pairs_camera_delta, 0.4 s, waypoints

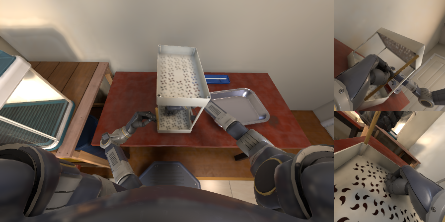R 4 19 771, -35 47 81, -93 -27 -25, 0, tips 34 69 97, 21 47 59, 6 40 64, -10 37 59, -22 37 54. L -59 41 550, 99 1 -15, -5 96 -26, 0, tips 14 -59 116, 21 -47 123, 4 -51 123, -12 -46 119, -28 -52 109. Base. Head 0 59. Camera 1273, 0 -52 -86

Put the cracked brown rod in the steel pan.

R: position x=+0 y=+7 z=+9 rotation rx=+0.5 ry=+0.2 rz=-0.4 thumb thumb_x=-1 thumb_y=-24 thumb_z=+16 index index_x=+0 index_y=+0 index_z=+1 middle middle_x=+0 middle_y=+0 middle_z=+0 ring ring_x=+0 ring_y=+0 ring_z=+0 little little_x=+0 little_y=+0 little_z=+0 | L: position x=+0 y=+1 z=+1 rotation rx=+0.6 ry=+0.0 rz=+0.1 thumb thumb_x=+3 thumb_y=+5 thumb_z=+3 index index_x=+0 index_y=+2 index_z=-1 middle middle_x=+1 middle_y=+2 middle_z=+0 ring ring_x=+0 ring_y=-2 ring_z=+1 little little_x=+0 little_y=+2 little_z=+0 | base forward=+0 left=+0 turn_left=+0.0 | head pan=+0.1 tilt=+0.0
